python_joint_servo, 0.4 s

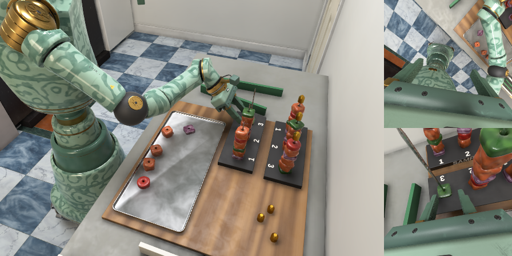R joints 53 28 -57 80 36 -92 -76, 641 -269 879, 61 -35 -71, -51 -86 -2, 46. L joints 132 1 -87 88 164 -115 127, 342 -67 1237, 0 0 -100, 0 -100 0, 110. Torso joints 347. Base. Camera 340 -984 1539, 12 71 -69, 98 -17 0
right.servo_j([0.923, 0.486, -0.992, 1.398, 0.632, -1.607, -1.330])
right.gripper.move(0.046)
left.servo_j([2.305, 0.021, -1.527, 1.539, 2.859, -2.006, 2.219])
left.gripper.move(0.110)
torso.move(0.347)
base.move(0.000, 0.000, 0.000)

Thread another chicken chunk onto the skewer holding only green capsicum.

right.servo_j([0.724, 0.571, -0.893, 1.789, 0.713, -1.998, -1.064])
